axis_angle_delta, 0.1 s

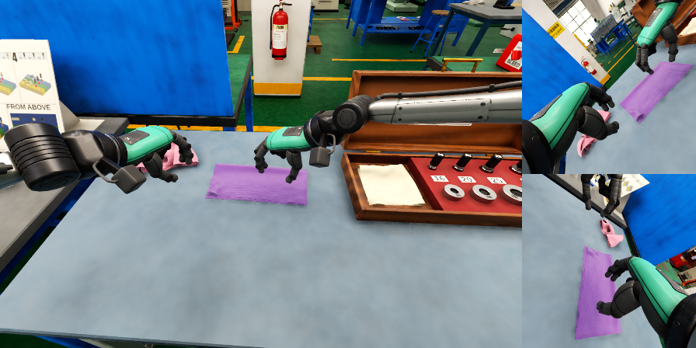R 536 1 76, 8 11 -99, 40 90 13, 52, tips 15 13 124, 24 80 125, 6 80 125, -10 41 66, -21 39 59. L 487 204 124, 32 -12 -94, -87 35 -34, 29, tips 15 -25 125, 24 -69 125, 6 -69 125, -10 -40 66, -21 -39 59. Base. Head 4 36. Camera 149 5 444, 72 6 -70, 7 -100 -1

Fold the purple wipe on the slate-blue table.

right position: 0.8 1.6 -1.1; rotation: -0.29 0.14 0.95 8.2; gripper: 5.2; thumb: 0.0 0.0 0.0; index: 0.0 0.0 0.0; middle: 0.0 0.0 0.0; ring: 0.0 0.0 0.0; little: 0.1 0.0 -0.1
left position: 0.0 0.1 -0.1; rotation: -0.96 0.26 -0.07 0.1; gripper: 2.9; thumb: 0.0 0.0 0.0; index: 0.0 0.0 0.0; middle: 0.0 -0.1 0.0; ring: 0.0 0.0 0.0; little: 0.0 0.0 0.0
base: 0.0 0.0 0.0
